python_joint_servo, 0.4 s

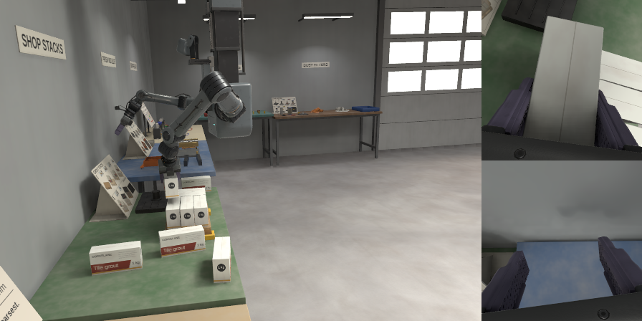R joints 77 76 -63 74 -65 -4 -97, 600 -611 367, 62 1 -79, 2 -100 1, 80. L joints -41 120 9 128 -19 22 -125, 349 226 237, -2 -62 -79, -100 3 0, 62. Torso joints 451. Base. Camera 475 1922 688, -26 -94 -22, -96 28 -4
right.servo_j([1.343, 1.327, -1.098, 1.286, -1.134, -0.066, -1.693])
right.gripper.move(0.080)
left.servo_j([-0.707, 2.091, 0.164, 2.238, -0.332, 0.390, -2.185])
left.gripper.move(0.062)
torso.move(0.451)
base.move(0.000, 0.000, 0.000)

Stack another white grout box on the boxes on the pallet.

right.servo_j([1.342, 1.326, -1.098, 1.287, -1.132, -0.065, -1.692])
left.servo_j([-0.787, 2.210, 0.237, 2.299, -0.257, 0.348, -2.161])
left.gripper.move(0.049)
